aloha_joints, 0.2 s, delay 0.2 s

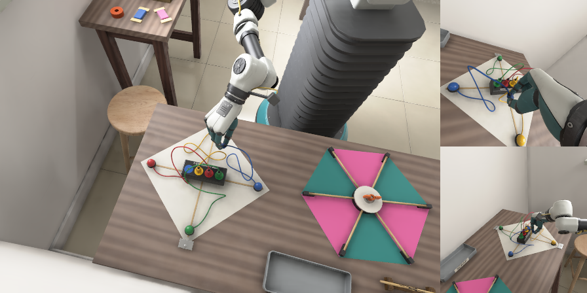R joints 0 53 101 16 -61 68, 481 -540 97, 23 0 -97, 67 -72 16, 1, tips 15 35 124, 16 58 125, 7 45 62, -10 42 56, -22 42 51. Torso joints 290. Base. Camera 845 -591 785, -46 5 -89, 4 100 4
[-0.003, 0.933, 1.771, 0.285, -1.062, 1.190, 0.01, 0.015, 0.035, 0.124, 0.016, 0.058, 0.125, 0.007, 0.045, 0.062, -0.010, 0.042, 0.056, -0.022, 0.042, 0.051, 0.290, 0.000, 0.000, 0.000]

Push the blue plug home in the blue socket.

[-0.005, 1.055, 1.575, 0.435, -0.801, 1.443, 0.00, 0.016, 0.047, 0.120, 0.018, 0.046, 0.121, 0.007, 0.045, 0.062, -0.010, 0.042, 0.056, -0.021, 0.042, 0.051, 0.290, 0.000, 0.000, 0.000]
